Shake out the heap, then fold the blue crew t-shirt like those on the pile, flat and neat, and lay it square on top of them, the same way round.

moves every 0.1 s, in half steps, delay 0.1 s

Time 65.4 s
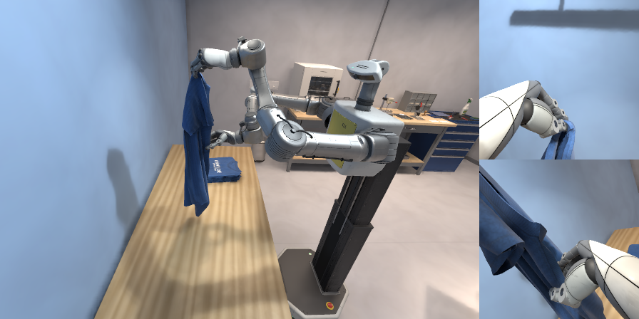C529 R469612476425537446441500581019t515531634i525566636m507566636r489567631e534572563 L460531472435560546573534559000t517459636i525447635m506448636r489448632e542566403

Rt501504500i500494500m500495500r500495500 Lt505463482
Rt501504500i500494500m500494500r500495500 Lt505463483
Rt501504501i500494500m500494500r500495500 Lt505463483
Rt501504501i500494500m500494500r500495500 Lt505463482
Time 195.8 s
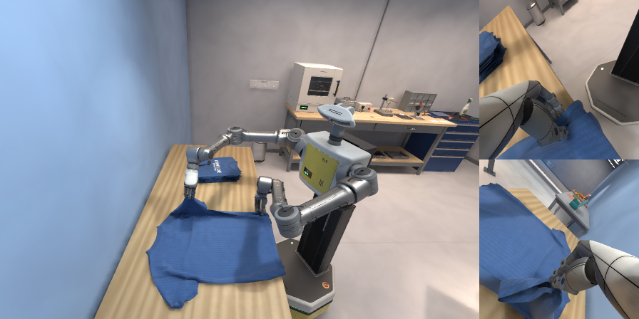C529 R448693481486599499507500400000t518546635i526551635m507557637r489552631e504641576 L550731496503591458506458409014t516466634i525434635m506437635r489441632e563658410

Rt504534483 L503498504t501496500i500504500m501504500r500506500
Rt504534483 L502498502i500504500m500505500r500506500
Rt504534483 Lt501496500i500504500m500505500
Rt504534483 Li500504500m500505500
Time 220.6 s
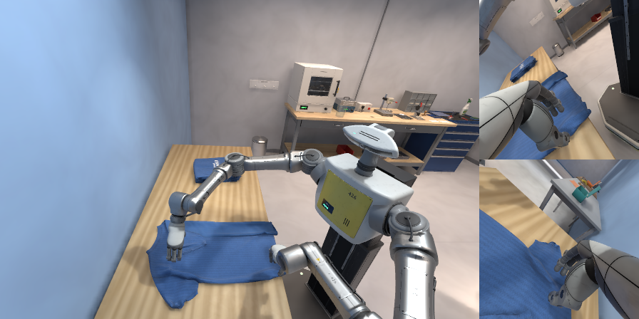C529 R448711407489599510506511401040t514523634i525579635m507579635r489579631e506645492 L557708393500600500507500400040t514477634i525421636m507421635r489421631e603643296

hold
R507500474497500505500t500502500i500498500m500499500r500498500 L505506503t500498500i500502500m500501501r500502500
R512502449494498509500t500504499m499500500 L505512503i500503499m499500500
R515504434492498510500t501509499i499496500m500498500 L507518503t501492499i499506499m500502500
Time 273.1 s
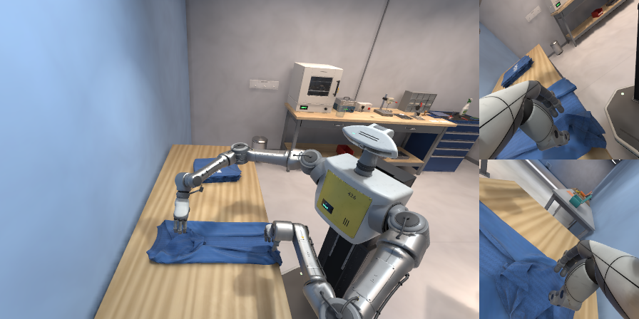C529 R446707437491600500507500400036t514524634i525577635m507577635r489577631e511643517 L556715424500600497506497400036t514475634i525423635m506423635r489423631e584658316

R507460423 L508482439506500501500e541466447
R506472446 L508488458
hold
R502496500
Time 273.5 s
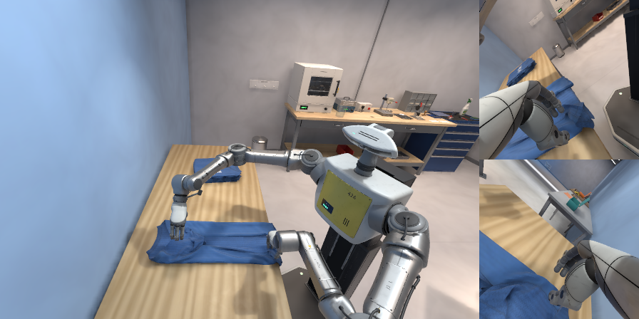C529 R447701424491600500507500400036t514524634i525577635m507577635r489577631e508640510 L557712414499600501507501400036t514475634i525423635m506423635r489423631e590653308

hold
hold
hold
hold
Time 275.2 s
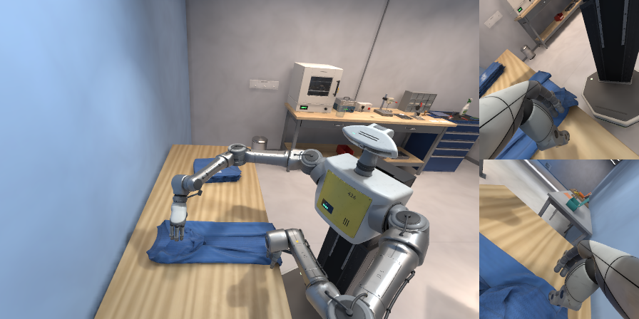C529 R447701424491600499507500400036t514524634i525577635m507577635r489577631e508640510 L555723407494598480471479407036t514475634i525423635m506423635r489423631e579646317

L504528499
L507528503
L505526505
L507516515
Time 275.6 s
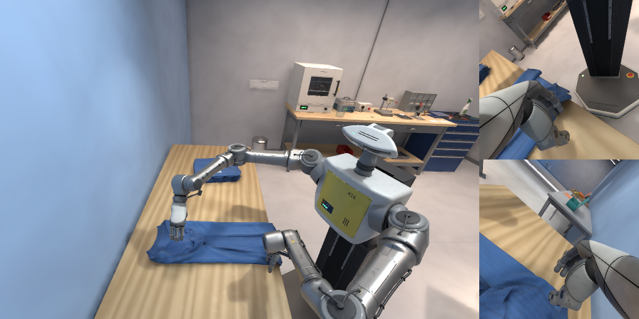C529 R447701424491600499507500400036t514524634i525577635m507577635r489577631e508640510 L554729407492597478467476409036t514475634i525423635m506423635r489423631e578650319

L511506522
L511500526
L513498526
L513498526500502500500
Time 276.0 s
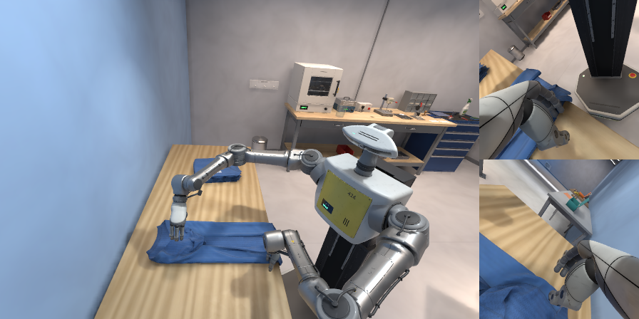C529 R446701424491600499507500400036t514524634i525577635m507577635r489577631e508640510 L556731411492597477467476409036t514475634i525423635m506423635r489423631e577652322

L511498526
L511500526
L511500526
L514500528
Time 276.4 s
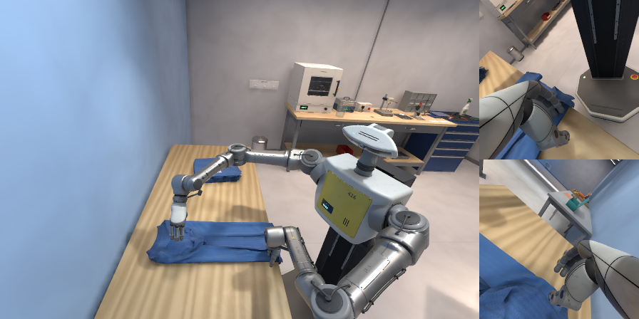C529 R446701424491600499507500400036t514524634i525577635m507577635r489577631e508640510 L558731417492597477466476409036t514475634i525423635m506423635r489423631e574654326

L511498526
L511498524
L511498522
L512500522
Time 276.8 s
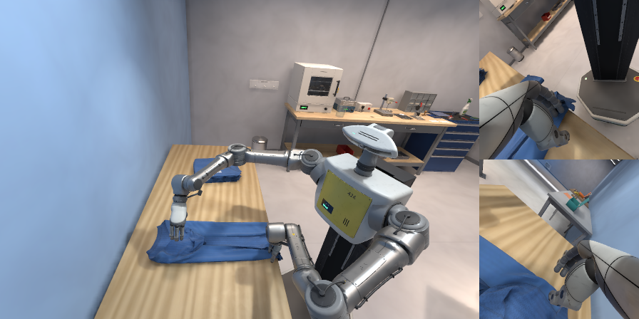C529 R446701424491600499507500400036t514524634i525577635m507577635r489577631e508640510 L560731423492597477466476409036t514475634i525423635m506423635r489423631e572655330

L513500524
L511498522
L511498522
L511500524
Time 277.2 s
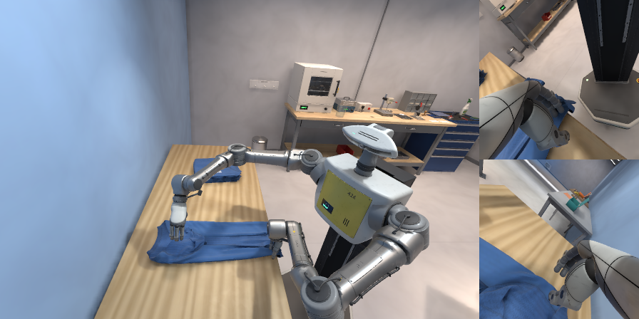C529 R446701424491600499507500400036t514524634i525577635m507577635r489577631e508640510 L561731427492597477466476409036t514475634i525423635m506423635r489423631e571657333

L512500522m500500501
L512498522
L511498522
L511500522m500499500
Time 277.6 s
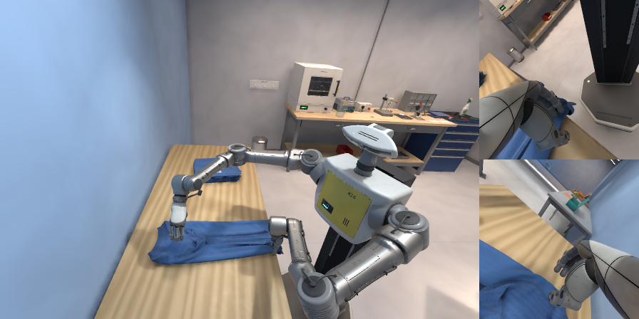C529 R446701424491600499507500400036t514524634i525577635m507577635r489577631e508640510 L563731432492597477466476409035t514475634i525423635m506424636r489423631e569659338

L511498522
L510492520
L510484520
L510478520
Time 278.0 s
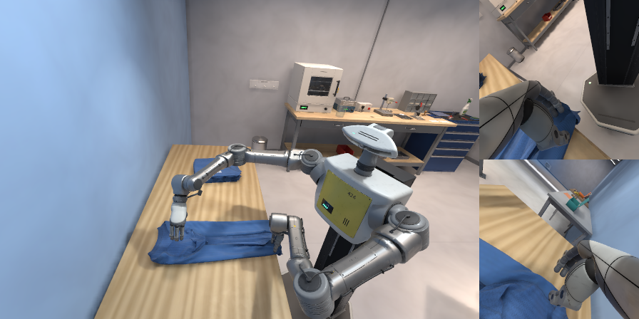C529 R446701424491600499507500400036t514524634i525577635m507577635r489577631e508640510 L565731436492597477466476409036t514475634i525423635m506423636r489423631e568659341

L507474517
L499462506
L491448496
L484440489
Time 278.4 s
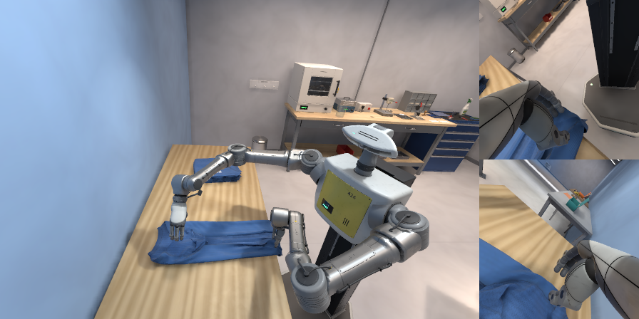C529 R446701424491600499507500400036t514524634i525577635m507577635r489577631e508640510 L565724440492597477466476409036t514475634i525423635m506423636r489423631e566654343

L483442487
L490462492
hold
hold
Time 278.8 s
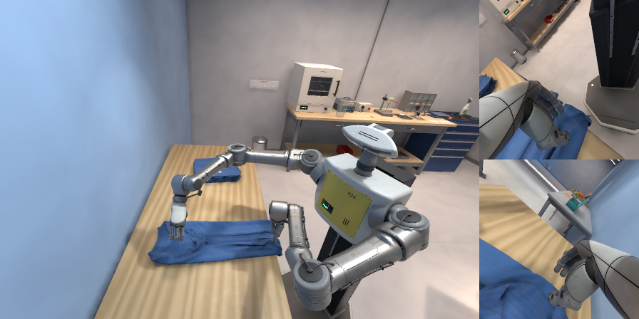C529 R446701424491600499507500400036t514524634i525577635m507577635r489577631e508640510 L562715438492597478466476409036t514475634i525423635m506423636r489423631e565649341

hold
R535502522505498497500 L499500494500490500500
R568506546511496492500 L496502489500480500500
R587506558514496489500 L495504485500476500500
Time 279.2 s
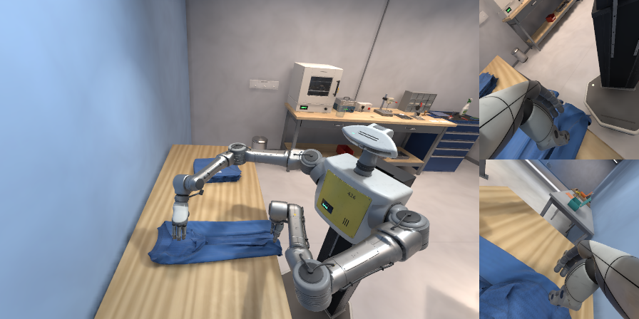C529 R451702427493600502508502400036t514524634i525577635m506577635r489577631e509640512 L561715437493597477470476408036t514475634i525423635m506423636r489423631e565649341

R587506560516496487500e521478555 L495504487500478502500
R585508559516494487500 L493504485500478502500
R585508559514494487500 L493502483500476500500
R585508557514494487500 L495502485500476500500
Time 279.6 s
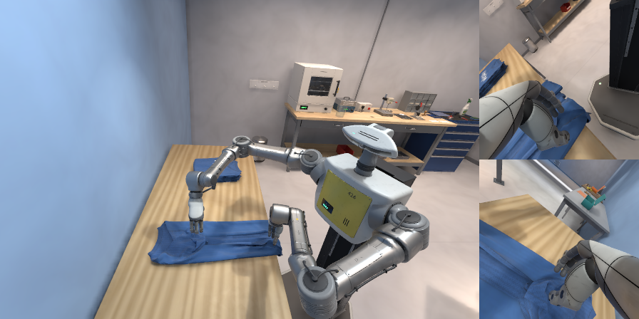C529 R470703441501599513512513402036t514524634i525577635m506577635r489577631e515635528 L559716434497597476489476404036t514475634i525423635m506423636r489423631e568652336

R585508559516494487500 L495502487500478500500
R587508558516494487500 L493504485500478500500
R585510559514496487500e523478536 L493504483500478500500
R582518553510498490500 L495506487
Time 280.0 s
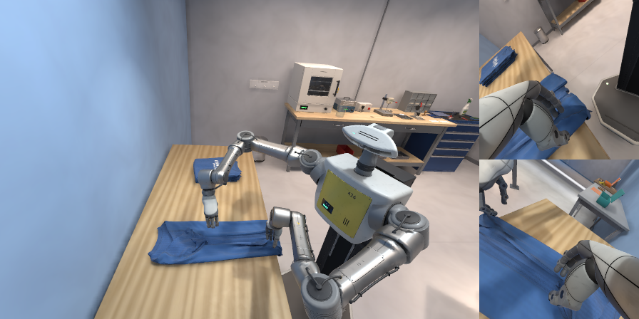C529 R487706454508597523517521404036t514524634i525577635m506577635r489577631e521630538 L558717431502597476504476403036t514475634i525423635m506423636r489423631e571655332

R581526547 L494508489498496502500
R580532543 L492510491
R576532544 L492512491
R576532542 L494510491500500500500
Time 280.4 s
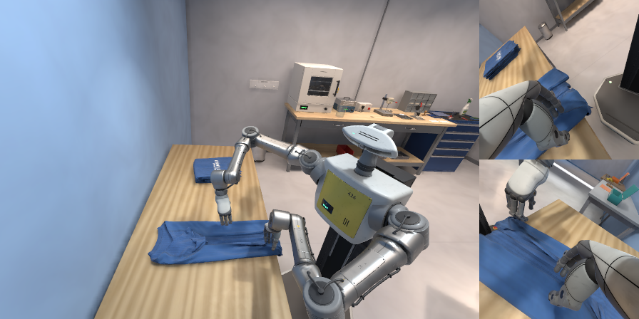C529 R503712464510596525518523404036t514524634i525577635m506577635r489577631e529628548 L556719429501597476506476403036t514475634i525423635m506423636r489423631e572656331

R578532542 L494510489
R578532542 L494510489
R576532542 L494510491
R578532544 L494510491
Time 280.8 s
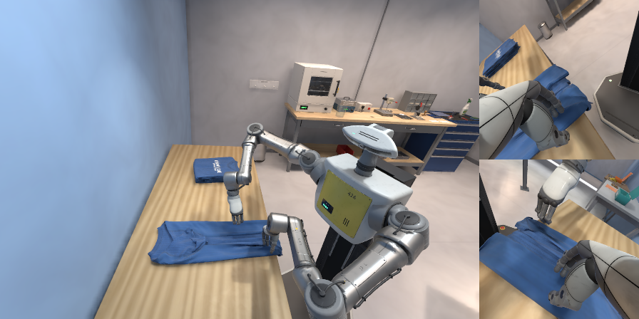C529 R517718472510596525518523404036t514524634i525577635m506577635r489577631e535626554 L554721427502597476506476403036t514475634i525423635m506423636r489423631e572656330

R573532541 L494512491
R550528527 L497516495
R527524511 L499520496
R513522502 L502522498
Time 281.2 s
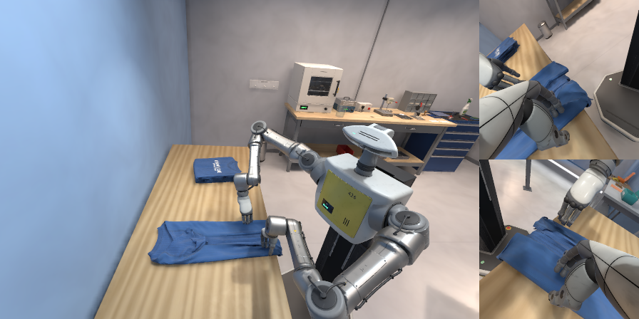C529 R529725479510596525518523404036t514524634i525577635m506577635r489577631e542625560 L553725426502597476506476403036t514475634i525423635m506423636r489423631e574658330

R509522502 L502522498
R511522504 L502522498
R513520504 L502522498
R513520502 L502524498
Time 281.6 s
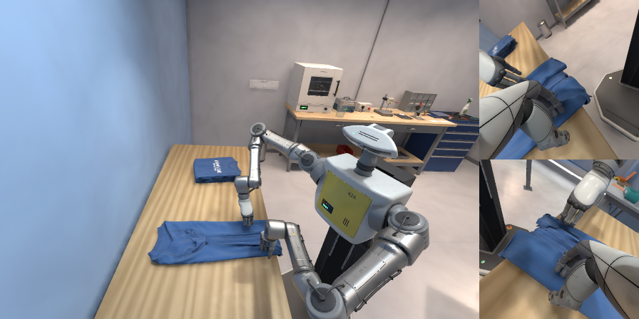C529 R531730479510596525518523404036t514524634i525577635m506577635r489577631e542628560 L553730425502597476506476403036t514475634i525423635m506423636r489423631e575661330

R511520502 L502522498
R506512501 L502512500
R504504499 L502504500
hold
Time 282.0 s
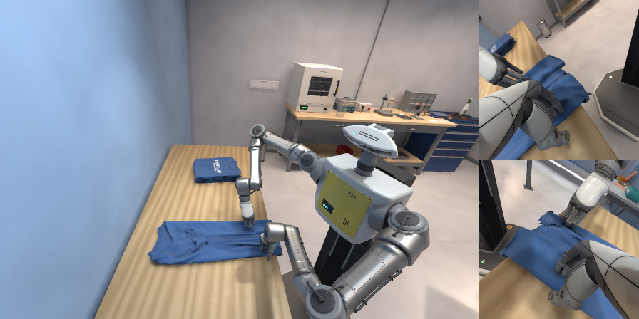C529 R532733480510596525518523404036t514524634i525577635m506576635r489577631e542630560 L553733426501597476506476403035t514475634i525424635m506424635r489423631e575663330

hold
Rr500501500
L502500491
L501500485i501500501
Rm500502501 L501500484i501500501
Ri500500501 L503502483
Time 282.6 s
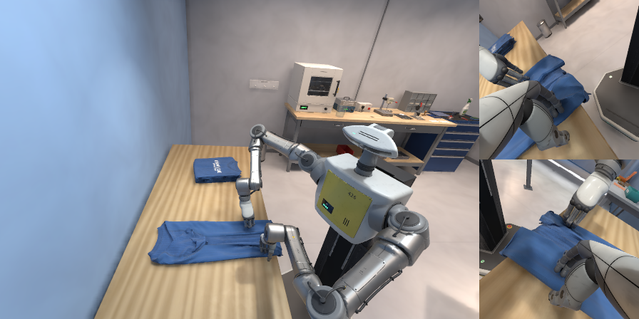C529 R532733480510596525518523404036t514524634i525577635m506576635r489577631e542630560 L553733424501597476506476403035t514475634i525424636m506423635r489423631e576663329

L503502483
L503502483
Rr500502501 L503502483i500499500
L503502483
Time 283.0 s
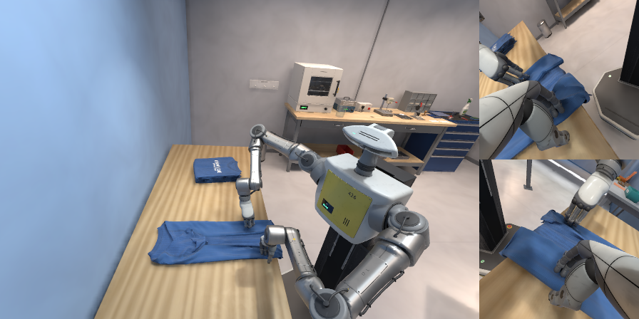C529 R532733480510596525518523404036t514524634i525576636m506576635r489577631e542630560 L553733421501597476506476403035t514475634i525424636m506423635r489423631e577662326

L503502483
Ri500501499m500503501 L503502483
L503502483
Rr500501500 L503502483
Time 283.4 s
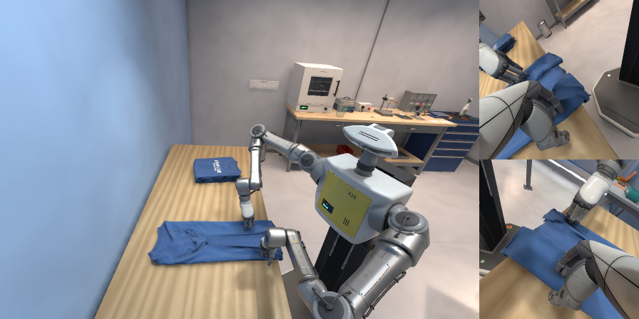C529 R532733480510596525518523404036t514524634i525577635m506576635r489577632e542630560 L553733418501597476506476403036t514475634i525423636m506423635r489423631e579662324

L502502487
hold
Rm500503501 Li499500499
Rm500503502 Li499501499
